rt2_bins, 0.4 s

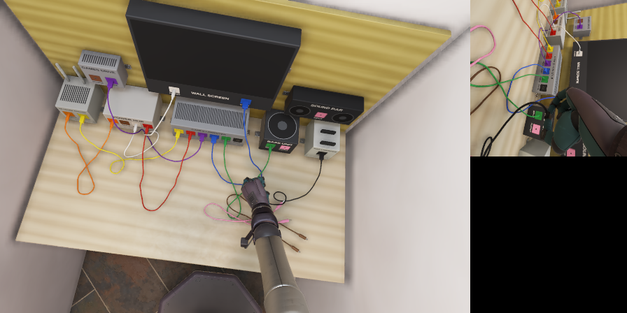R 570 -80 154, 58 -45 -68, 62 79 1, 4, tips 17 33 106, 19 60 108, 6 45 63, -10 43 55, -22 42 50. Base. Camera 313 88 1158, 33 -7 -94, 11 -99 11

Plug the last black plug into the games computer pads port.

0 142 163 123 130 128 186 255 128 129 128 128 127 128 128 128 128 128 128 128 128 128 128 128 128 128
